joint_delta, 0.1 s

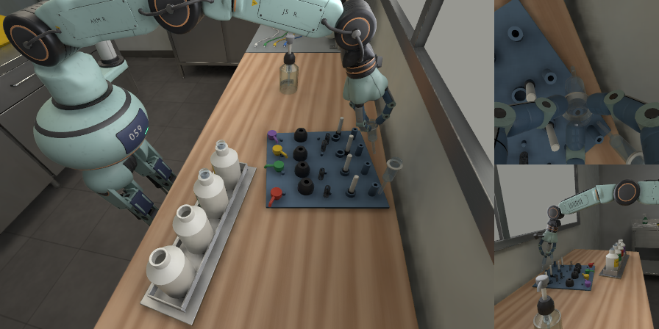R joints -3 72 30 0 52 57, 799 49 143, 37 3 -93, 56 -80 20, 20, tips 0 -17 145, 16 9 145, -15 8 145. Torso joints 318. Base. Camera 642 -504 556, -23 64 -73, 97 23 -10

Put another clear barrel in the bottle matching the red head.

R500474504500523500485t500503499i492497496m508497496
